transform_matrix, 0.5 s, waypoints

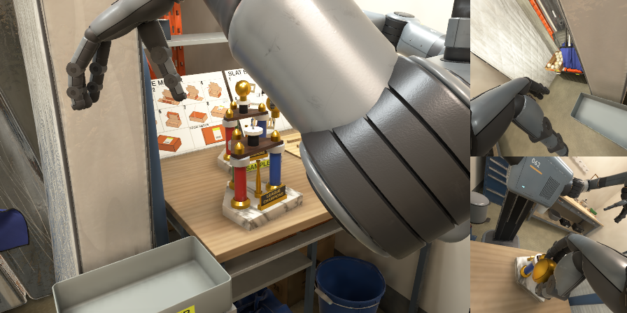R 529 -80 266, -1 2 -100, -77 64 2, 47, tips 17 12 124, 26 76 125, 6 75 125, -14 43 56. L 291 441 408, 0 -1 -100, -64 -77 1, 96, tips 17 13 122, 29 -106 123, 6 -107 125, -18 -107 121. Base. Camera -162 645 509, 71 -59 -38, -65 -76 -3
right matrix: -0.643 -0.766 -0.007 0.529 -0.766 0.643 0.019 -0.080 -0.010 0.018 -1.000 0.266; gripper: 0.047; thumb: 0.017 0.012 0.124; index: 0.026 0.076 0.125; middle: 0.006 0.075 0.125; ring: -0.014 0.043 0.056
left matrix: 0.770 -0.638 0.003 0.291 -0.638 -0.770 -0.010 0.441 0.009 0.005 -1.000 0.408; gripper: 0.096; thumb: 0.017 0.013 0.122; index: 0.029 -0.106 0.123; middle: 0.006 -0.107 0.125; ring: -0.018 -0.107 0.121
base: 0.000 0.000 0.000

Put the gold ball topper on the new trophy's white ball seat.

right matrix: -0.104 -0.994 -0.017 0.481 -0.995 0.103 0.011 0.032 -0.010 0.018 -1.000 0.307; gripper: 0.033; thumb: 0.018 0.026 0.122; index: 0.025 0.069 0.124; middle: 0.006 0.068 0.123; ring: -0.013 0.043 0.056
left matrix: 0.769 -0.639 0.004 0.291 -0.639 -0.769 -0.011 0.441 0.010 0.006 -1.000 0.408
